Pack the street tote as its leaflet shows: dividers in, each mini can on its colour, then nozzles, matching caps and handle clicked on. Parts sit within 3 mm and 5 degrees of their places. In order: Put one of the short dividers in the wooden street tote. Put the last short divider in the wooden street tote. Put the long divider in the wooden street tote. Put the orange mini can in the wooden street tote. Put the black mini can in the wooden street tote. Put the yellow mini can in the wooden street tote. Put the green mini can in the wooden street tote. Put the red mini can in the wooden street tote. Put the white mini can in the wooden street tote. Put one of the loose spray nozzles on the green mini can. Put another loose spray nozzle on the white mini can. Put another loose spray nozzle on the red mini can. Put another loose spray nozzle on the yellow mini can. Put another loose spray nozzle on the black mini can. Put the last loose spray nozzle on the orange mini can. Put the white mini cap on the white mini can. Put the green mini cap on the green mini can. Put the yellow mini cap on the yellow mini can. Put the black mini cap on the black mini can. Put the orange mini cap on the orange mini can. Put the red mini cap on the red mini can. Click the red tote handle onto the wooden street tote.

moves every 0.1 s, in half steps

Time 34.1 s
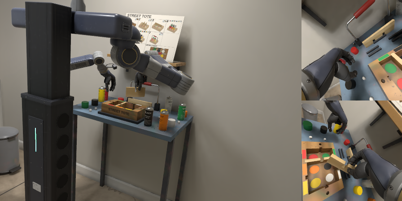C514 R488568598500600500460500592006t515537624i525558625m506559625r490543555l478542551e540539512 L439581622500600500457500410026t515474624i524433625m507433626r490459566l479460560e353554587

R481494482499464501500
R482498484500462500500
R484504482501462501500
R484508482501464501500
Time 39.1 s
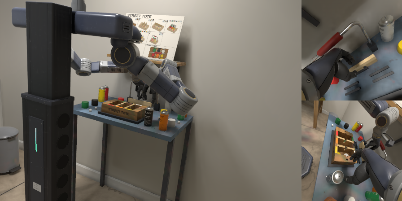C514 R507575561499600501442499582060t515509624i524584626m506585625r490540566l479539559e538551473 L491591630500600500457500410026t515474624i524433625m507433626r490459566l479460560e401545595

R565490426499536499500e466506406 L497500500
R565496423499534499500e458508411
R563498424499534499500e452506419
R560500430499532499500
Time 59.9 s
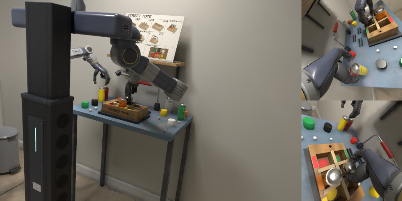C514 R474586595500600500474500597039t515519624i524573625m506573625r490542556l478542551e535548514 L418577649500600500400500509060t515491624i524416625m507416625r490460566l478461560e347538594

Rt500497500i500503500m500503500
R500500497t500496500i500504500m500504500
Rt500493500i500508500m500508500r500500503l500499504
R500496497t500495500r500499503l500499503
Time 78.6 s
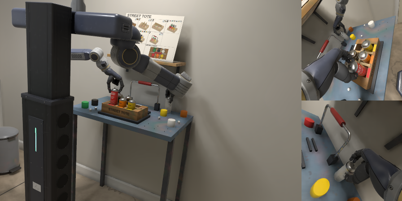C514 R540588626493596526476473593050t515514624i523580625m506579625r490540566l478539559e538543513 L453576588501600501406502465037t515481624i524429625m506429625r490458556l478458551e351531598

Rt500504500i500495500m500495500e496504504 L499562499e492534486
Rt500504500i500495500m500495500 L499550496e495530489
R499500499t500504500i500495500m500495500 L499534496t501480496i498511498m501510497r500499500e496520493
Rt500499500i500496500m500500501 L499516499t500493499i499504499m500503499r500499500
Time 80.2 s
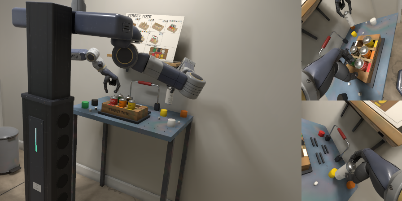C514 R536563595493596527476472593038t515519624i524572625m506572625r490541558l478541552e546536484 L445575590502600501408502461034t515478625i524429626m506429626r490460566l479461559e344531594

R433452431e500482442 L414530520500484497500t500497500m500505500
R414462452r500501499l500501499e503480465 L419556519501482499500t500497500
R402472474e506478489 L427568516501482499500t500495499i499504499m500505499r500500499
R397480492e509478513 L436572513501482499500t500498500i500501500m500501500
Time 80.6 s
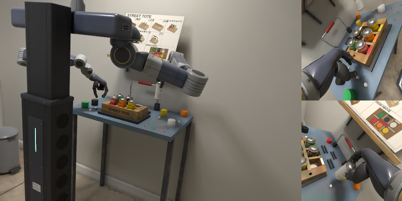C514 R517555586493596527476473593038t515519624i524572625m506572625r490542556l478542551e546531475 L428587594504600502414504449023t515472624i524434625m506434625r490460566l479461559e326537577

R395486502e509482536 L444572511501484499500
R392494505e508486550 L463562504501490499500m500499500
R395506505e505498555 L482548501500494500500i500499500
R414534504e496524551 L493526498
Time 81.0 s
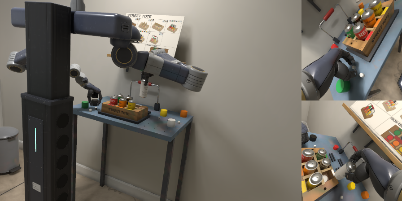C514 R494556588493596527475473593038t515519624i524572625m506572625r490542556l478542551e548529485 L421600595504600503418505443025t515473625i524433626m506433625r490460566l479461559e320543565

R436560502e488546534
R465562500e487546512
R486550497e489536497
R497528497e495520494
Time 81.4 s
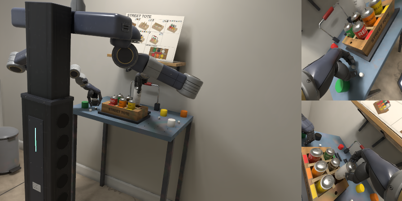C514 R487569588493596526475473593038t515519624i524572625m506572625r490542556l478542551e545538489 L421600595504600503418505443025t515473625i524433626m506433625r490460566l479461559e320544564

hold
hold
hold
R500498497
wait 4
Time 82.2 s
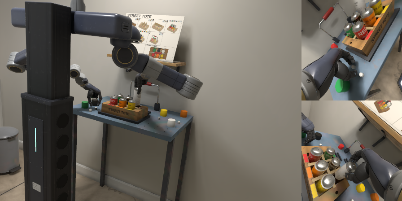C514 R487569588493596526475473593038t515519624i524572625m506572625r490542556l478542551e545539488 L421600595504600503418505443025t515473625i524433626m506433625r490460566l479461559e320544564

hold
R501498499
hold
hold
hold
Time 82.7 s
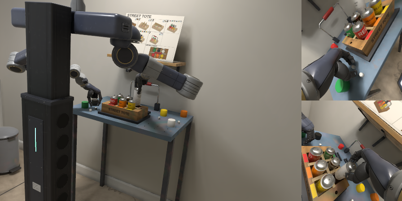C514 R488569588493596526475473593038t515519624i524572625m506572625r490542556l478542551e545538488 L421600595504600503418505443025t515473625i524433626m506433625r490460566l479461559e320544564

R499498499496500498500
R500496500490500498500
R500494500489500500500i498487497m500488497r500501499
R499494501490500498500
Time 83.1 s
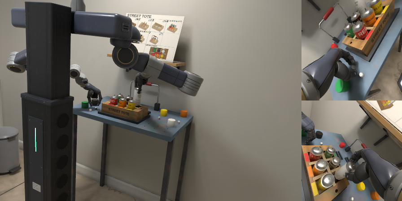C514 R488569588494598520475479595038t515519624i524572625m506572625r490543556l478542551e546535492 L421600595504600503418505443025t515473625i524433626m506433625r490460566l479461559e320544564

hold
hold
R500498497500500500500
hold
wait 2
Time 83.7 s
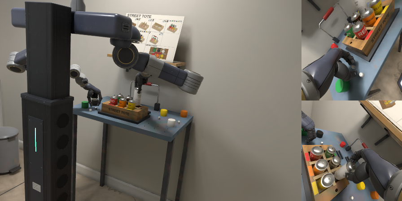C514 R488569588494598518475481595038t515519624i524572625m506572625r490543556l478542551e546534493 L421600595504600503418505443025t515473625i524433626m506433625r490460566l479461559e320544564

R497502497500500497500t502524494i498488498m501490497 L504510516
R496508496t502522495i498489498 L506522530501500499500t500495500i500505500m500504500
R497524497t501521495i498490498m500491497 L505530526t500494500i500506500m500505500
R500540497t501520496 L502530511t500494500i500506500m500505500
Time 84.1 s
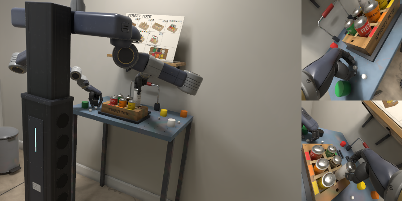C514 R487571588495598518475481595038t515519624i524572625m507573625r490543556l478542551e546536493 L422604600504600503418505443018t515470625i524437626m506436625r490460566l479461559e322545566

R500554497m500492498e490528490 L500518503t500495500i500506500m500505500
R500562497t502519496i499491498e488532490 Lt500495500i500506500m500505500
R500550497e489528491 Lt500495500i500507500m500505500
R500532497t501514497i499493498m500494498e493516496 Lt500498499i500502499m500501499
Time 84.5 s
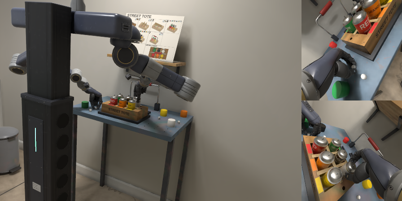C514 R487584588495598518475481595039t515519624i524572625m507573626r490543556l478542551e543542491 L422607600504600503418506443009t515466625i524442626m506441626r490460566l479461559e322546566

R499516499t500505500i499498500m500498500 Lt501491497i499504498m500503498l500500499
R499506499t500499500i500501500m500501500 Lt502484494i498506497m499506497r500500497l501500497
Rt500498500i500502500m500502500 Lt502481493i498508497m499508497
Rt500497500i500503500m500503500 L501494499t502483494i498509497r500500497
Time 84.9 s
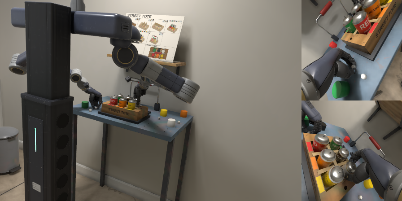C514 R487586588495598518475481595042t515517625i523574625m507574626r490543556l478542551e543543491 L422607600504600503418506443006t516463624i524443626m506441625r490460563l479461557e322546566

Rt500496500i500504500m500504500 L503474500t501484494m500509496r500500497l501500498
Rt500493500i500508500m500508500r500498504l501498502 L507450499i498509497l500500498
R500494497t500496500l500499502 L528434498500496500500r500500497l500500498
R500488497r500498507l501498506 L552428497500494500500r500500497l500500498e545500559
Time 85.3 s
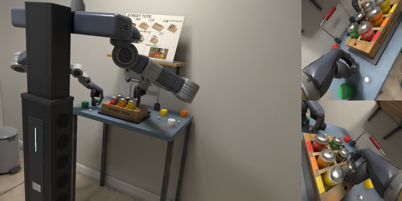C514 R487586588495598518475481595053t515511625i523580625m507580626r490542558l478541552e543543491 L424599601504600503419506442005t516463624i524444626m506441625r490460561l479461555e324544570

R503472497l500499504 L572434498500492500500e568508576
R509460497499502499500t500506500i500496500m500495500r500500506l501499506 L583440501500488500500r500499498l500499498e589512581
R538466494496506498500t500513500i500488500m500487500 L586440501500488500500
R568484491492510500500i500488500 L582438500500488500500
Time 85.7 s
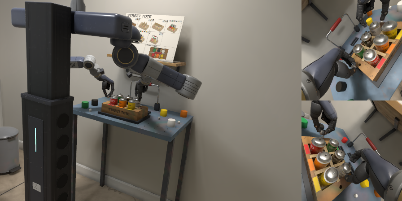C514 R491579588497599517477483596047t515516625i524577625m507577626r490541565l479539559e545538490 L442583601504600503424505436005t516463624i524444626m506441625r491460558l479460552e342545587

R584504487492512500500t500511500i500489500 L578436498501490501500t500485495r499499499l500499499
R585522486490512498500t500503500i500495500m500495500 L572440498503490500500e596470555
R578542484490512498500t500503500i500497500 L552470497501492499500
R567556481493510498500t500503499i500498500m500496499l500500499e497504470 L530502500r500499499l500499499
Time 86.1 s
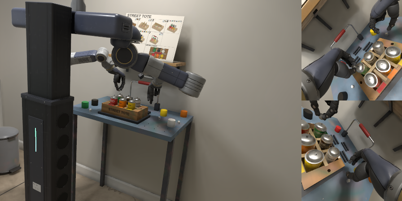C514 R510584585498600510486490598028t515525625i523567625m507568626r490541566l479539560e546535482 L458572601503600504429505430006t516463624i524444626m506441625r490459557l478459552e362541598

R557562482493508498500t500502500i500499500m500499500l500500499 L511510500
R550560483493508498500l500499500
R530552488i500501500l500500501
R511540495
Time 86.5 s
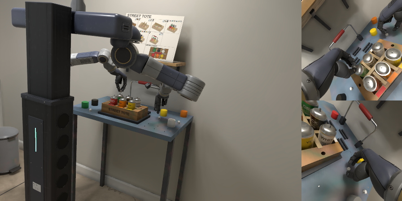C514 R521597581499600505491495599025t515527625i523566625m507567626r490541566l479539560e545538478 L459574601504600504429505430006t516463624i524444626m506441625r490458556l478458551e363541598

R504522499
hold
hold
hold
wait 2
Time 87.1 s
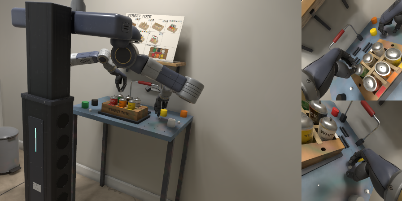C514 R521600581499600505491495599025t515527625i523567625m507567626r490541566l479539560e544540478 L459574601504600504429506430006t516463624i524444626m506441625r490458556l478458551e363541598

hold
hold
R496498498
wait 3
L497500497t500478491i497511495m500512494r500499500
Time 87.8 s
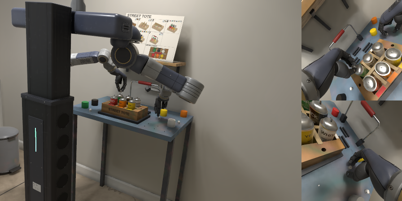C514 R521600581499600505491495599025t515527625i523567625m507567626r490541566l479539560e544540478 L459574601504600504429506430006t516463624i524444626m506441625r490458556l478458551e363541598

L495502494t500477490i497512495
L495514494500508500500
L497524497500516500500m499513494
R499498499 L497522500500526500500
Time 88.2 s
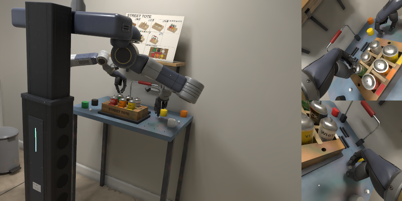C514 R521600581499600505491494599025t515527625i523567625m507567626r490541566l479539560e544540478 L459577601504600504423506436005t514463624i524445625m507441625r490457556l478458551e361543597

L494516500499534501500
L494516500499538501500e470488495
L494518500499538501500e472486496
L494518500499538501500e476486498
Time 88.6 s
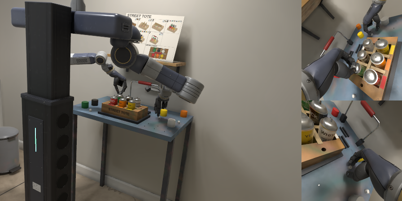C514 R521600581499600505491495599025t515527625i523567625m507567626r490541566l479539560e544540478 L459578601505600502408506460005t515463624i524445625m507441625r490457556l478458551e355540596

L494516500499540501500
L494514500499540501500
L494516500499538501500
L494516500499538501500
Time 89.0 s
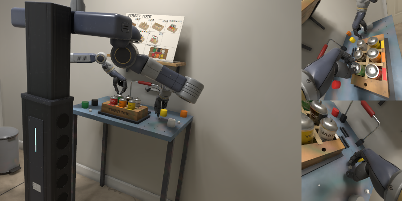C514 R521600581499600506491494599025t515527625i523567625m507567626r490541566l479539560e544540478 L458578601506600501401506488004t517462624i524443625m506442625r490457556l478458551e352537596

L494516500500536503500
L496516498500524503500
Li496514494
hold
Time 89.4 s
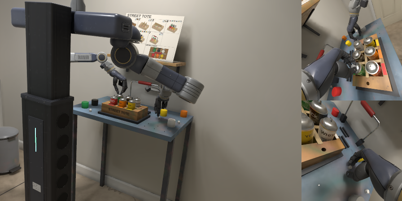C514 R521600581499600505491494599025t515527625i523567625m507567626r490541566l479539560e544540478 L459578601506600500400506502004t519462624i524443626m506443625r490457556l478458551e353537597

Lt496479491
hold
hold
R509512513 L494516500t494481492i498513495m500510495
R518524525500502500500t500505500i500496500m500495500 L494516503t495486495i499510497m500507497
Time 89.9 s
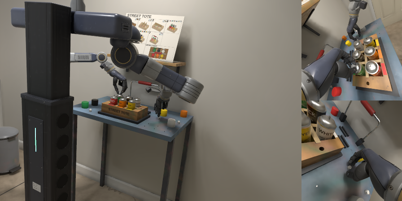C514 R523602583499600505491495599025t515527625i523567625m507567626r490541566l479539560e544540479 L458578601506600500400506502005t518462624i524442626m506442625r490457556l478458551e352537597

R513530523t500506500m500494500 L496512501t498495499i499503499m500503499
R507530513t500506500i500495500m500494500e498506518 L496508501t500501500i499499500m500499500
R501518504t500505500i500495500m500494500e501500510 L497504500t500502500i499498500m500498500
R500504500t500505500i500495500m500494500e500500503 L499502501t500503500i499497500m500496500
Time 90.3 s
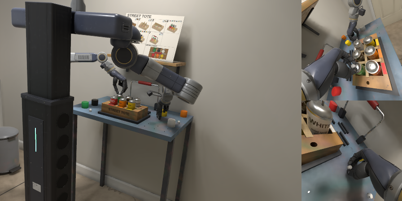C514 R524607586499600505491495599011t515534625i524561625m507559626r490541566l479539560e544542482 L458579602505600500400505502010t519465624i524439626m506441624r490457556l478458551e353537597

Rt500505500i500495500m500494500e499502501 L500498500t500504499i499497499m500496500
Rt500500499i500495500m500499499 L500492497t498508500i499493499m500492500r500501502l500502504
Rt500504499i500499500m499497499 L500486497t497507501m500494501r500502506l500501503
Rt501511497i499497499m499494497r500500499l500500498 L500480497t497505501i500496500r500501505l501502506e503486506
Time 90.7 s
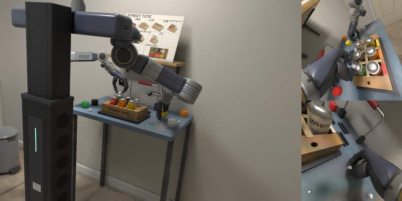C514 R524607586499600505491495599009t515533625i524558626m506558626r490541566l479539560e544542482 L459576602505600500400505502024t517472624i523433625m506433625r490459560l478460554e353536597

Rt502518495i499495498m499491497r500500497 L496468496i501499500e498478507
R499496499t501515495m500492496l501500497 L486460494500496500500i501501500r500500502l500500503e491480503
R494474500r500500497 L458480487500484500500r500500502l500500502e461492485
R487450501r500500497l501501497 L430508475500474500500r500500502l500500502e428504464
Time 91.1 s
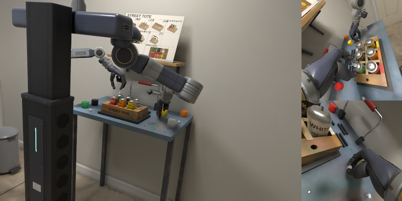C514 R524603586499600505492495599007t516536625i524558626m507557626r490541563l479539557e544541482 L453572600505600500400505494025t516473624i524433625m506433625r490459563l478460558e349532597

R463436502500504500500t500513496 L413526469500470500500r500500502
R436432502500508500500i498494498r500500497l500500498 L412534467500468500500r500500502
R425432505500510500500r500500497l500500498 L418542468500466500500
R422432505499512499500t500515495i498494497l500500498 L422548466500466500500r500501501
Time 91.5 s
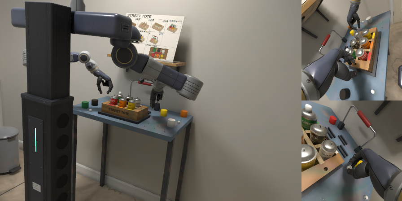C514 R512590587500600506496494600007t516535625i523558626m507557626r491541560l479540554e545539485 L436578594505600502404506472025t516473624i524434625m506433625r490459565l478461559e331538582

R422432505499512499500t501517494i499493497m499491496r499501497l500501498e502488558 L428554467499468501500r500501501
R421434506500510500500t501519494i499492497m499490496l500501498e502484564 L432558468499470501500
R422436505501510501500t501518493e496480572 L435560468501470501500
R428442502500510500500m499490495r500501499l500501499 L442558470501472501500
